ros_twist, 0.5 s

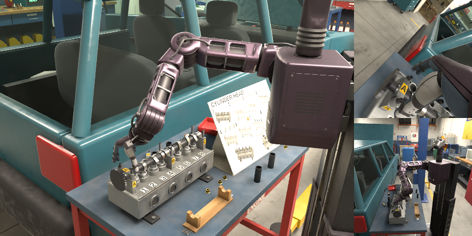R 527 10 989, 0 -2 -100, 86 -51 1, 80, tips 12 -7 104, 20 86 105, 5 86 105, -8 34 55, -18 32 50. Base. Camera 223 878 1559, 15 -90 -41, -98 -18 2

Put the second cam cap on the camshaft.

twist: {linear: {x: 0.010, y: -0.184, z: 0.043}, angular: {x: 0.01, y: -0.01, z: -0.48}}
gripper: {position: 0.080}
thumb: {thumb_x: 0.000, thumb_y: 0.000, thumb_z: 0.000}
index: {index_x: 0.000, index_y: 0.000, index_z: 0.000}
middle: {middle_x: 0.000, middle_y: 0.000, middle_z: 0.000}
ring: {ring_x: 0.000, ring_y: 0.000, ring_z: 0.000}
little: {little_x: 0.000, little_y: 0.000, little_z: 0.000}
cmd_vel: {linear: {x: 0.000, y: 0.000}, angular: {z: 0.000}}
